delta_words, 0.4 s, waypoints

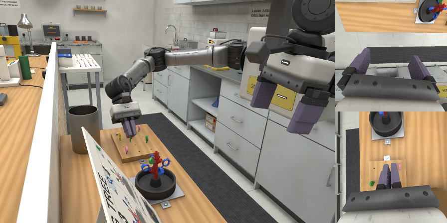R -111 367 713, 32 74 -59, -87 0 -49, 5. L 203 147 384, -17 99 0, -24 -4 97, 94. Camera 1306, 1 37 93, 100 -4 0

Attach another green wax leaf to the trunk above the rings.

R right 85 up 27 near 65 tipaway 13 ccw 16 tipleft 10 open 1 L right 0
